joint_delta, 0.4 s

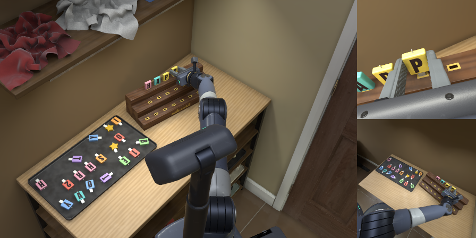R joints 25 81 30 85 35 82, 861 -234 153, 92 20 -34, 21 -98 0, 31. Torso joints 536. Base. Camera -463 421 1461, 59 -31 -74, -42 -91 4

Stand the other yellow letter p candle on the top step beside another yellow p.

R500505497502500497496
